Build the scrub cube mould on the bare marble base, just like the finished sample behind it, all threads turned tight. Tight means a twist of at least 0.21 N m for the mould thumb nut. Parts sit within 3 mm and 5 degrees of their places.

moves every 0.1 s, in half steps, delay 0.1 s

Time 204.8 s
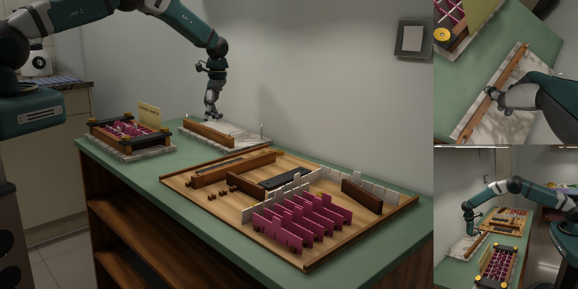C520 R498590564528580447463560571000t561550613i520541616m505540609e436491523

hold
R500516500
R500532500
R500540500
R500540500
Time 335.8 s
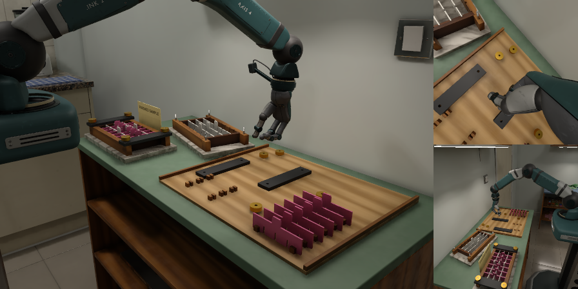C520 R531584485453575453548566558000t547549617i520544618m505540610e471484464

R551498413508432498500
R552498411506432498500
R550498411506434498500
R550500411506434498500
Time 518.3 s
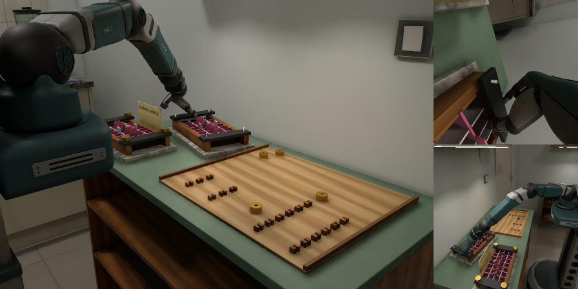C520 R472594602557577530454500589024t516517624i515566626m507545562e442506488

hold
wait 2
R500502500
R500504500
R500506498
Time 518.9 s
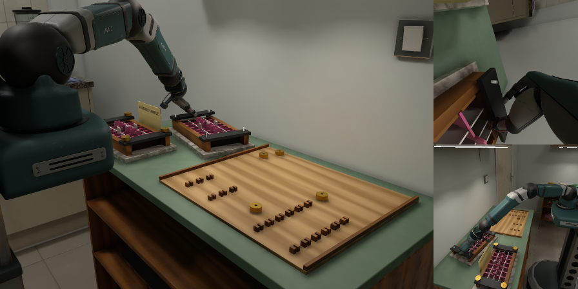C520 R472594602557577530454500589024t516516624i516565626m507545562e442507488

R500506498500500500500
hold
hold
hold
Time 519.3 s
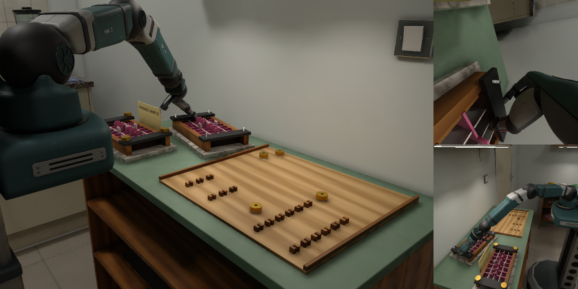C520 R473595602557577530454500589024t516516624i516566626m507545562e442507489

R498500500t500509499i501491498
Rt500499500i500499500
Rt500498500i500502500
Rt500496500i500504500
Rt500492500i501515499m500499503
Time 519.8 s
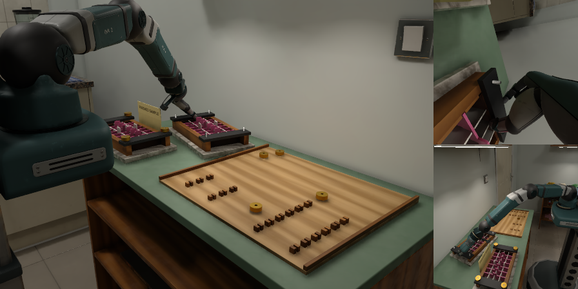C520 R472596602557577530454500589028t516514625i516568626m507545562e442507489

Rt499493500i500513499m500499506
Rt499499500i499508499
Rt499506500i499501500m499500506
Rm499500506
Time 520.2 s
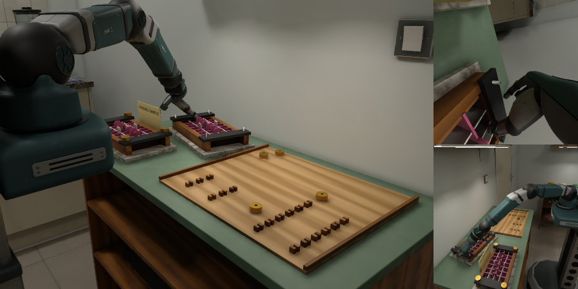C520 R472595602557577530454500589038t515509625i515580625m507544568e442507489

hold
Rm500500503
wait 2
R504488500
R506474502
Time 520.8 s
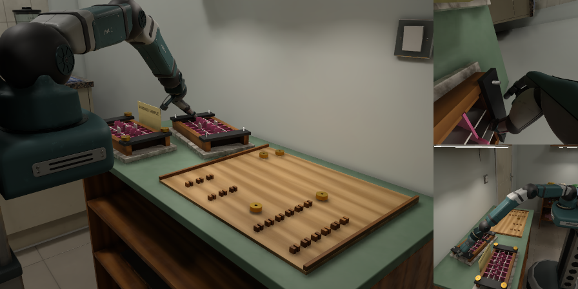C520 R472595602557577530454500589032t515514625i515579626m506544574e442507488

R506460502
R504454502
R502460500
R502468500
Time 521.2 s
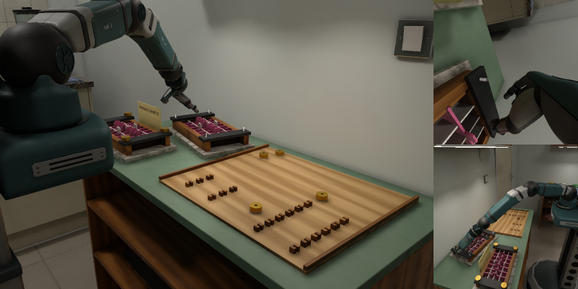C520 R473587603557576530454500589032t515514625i515579626m506544574e442502487

R502484500
R502494500
hold
hold
R513498483500506506500t500505500i500495500
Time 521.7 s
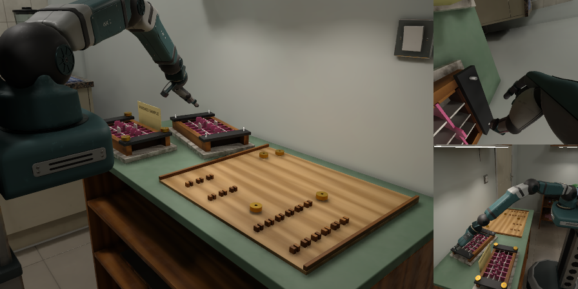C520 R473584603557576530454500589032t515514625i515579626m506544574e442500487

R530498462499514512500
R552496437499526520500i500495500
R567496418498534526500t501500500i500499500
R578496405498540530500t501508499i501491499m500500499
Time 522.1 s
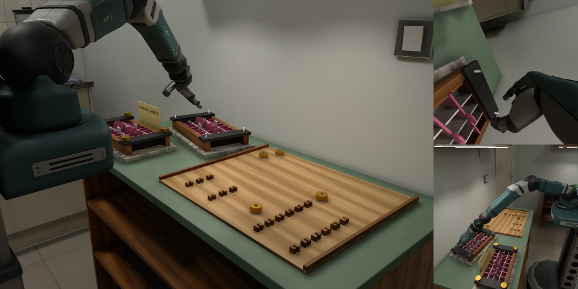C520 R481584593552582522466496594025t515519625i515575626m506544574e446491483

R584496397500544532500t500503500i500498500m500500501
R587496393500548532500t500509498i501490498m500500499
R589496391500548530500t499499500i499502500m500500501
R591496389500548530500t500498500
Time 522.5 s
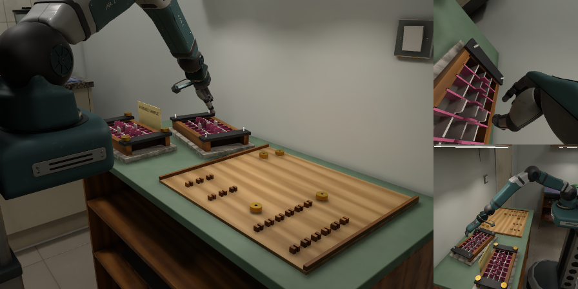C520 R497584572537592508499491600016t515525624i516568625m506544573e455480474

R591498389500548528500i499505501
R591498389502550528500
R591498389502550526500
R591498389505550524500
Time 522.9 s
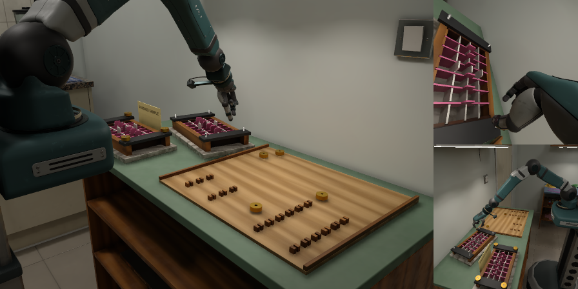C520 R514584549519598500535493593021t515522624i515572625m506544574e463473465

R589502391505550524500
R578520403503544520500
R563542420503536516500
R539552450501522510500
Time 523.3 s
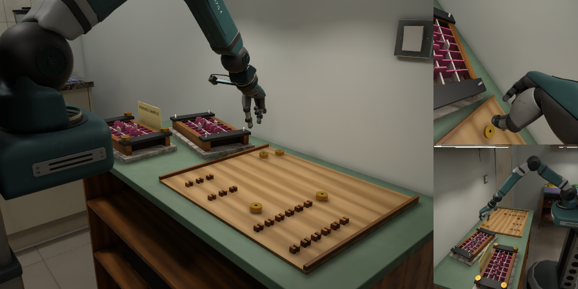C520 R529586528503600499565499576021t515522624i515572625m506544574e471472458

R521546477500510504500
R509528491500502500500
hold
hold
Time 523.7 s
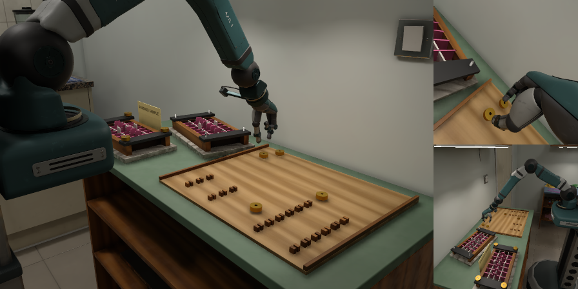C520 R533594524500600500570500571021t515522624i515572625m506544574e474476458

hold
R500518500
R500536500
R500548502
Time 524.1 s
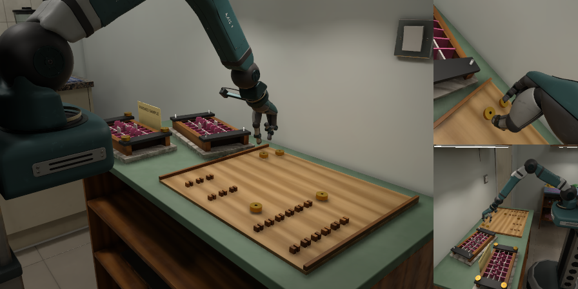C520 R533596523500600500570500571021t515522624i515572625m506544574e475478459

R500548502
R500540500
R500528498
R500514498
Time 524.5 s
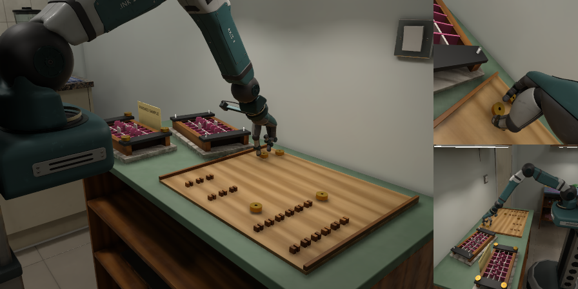C520 R533606524500600500570500571021t515522624i515572625m506544574e477484461

hold
hold
Rt500505500i500495500
hold
Ri500494500
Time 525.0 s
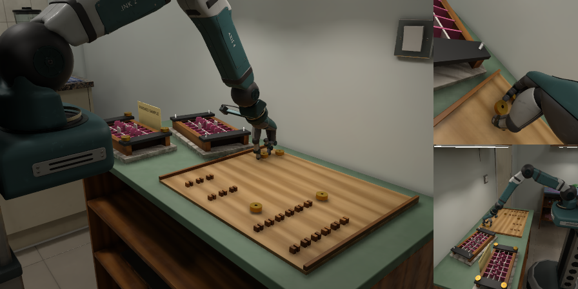C520 R533607524500600500570500571018t515524624i515570626m506544574e477485461

Rt500503500i500494500
Rt500503500i500497500
Rt500501500i500497499
R500500500t500505499i501493498m500500498
